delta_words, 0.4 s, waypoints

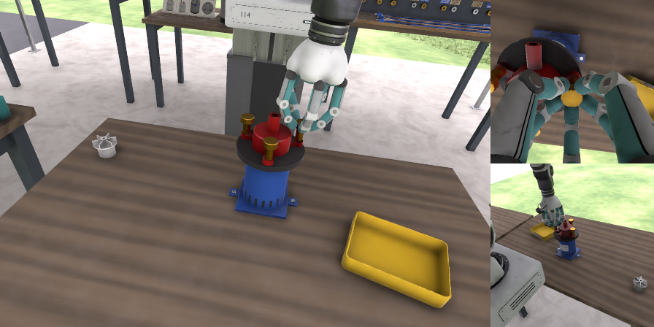R 130 279 510, -6 100 -1, 55 2 -83, 20, tips 0 -19 146, 17 -5 145, 9 15 145, -11 14 146, -18 -6 146. Base. Camera 475, 4 60 80, 100 -7 0

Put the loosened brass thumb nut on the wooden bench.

R left 1 up 4 away 1 tipaway 4 ccw 48 tipleft 1 close 15t500517490i477505486m489477484r517481483l525507483 B500500500
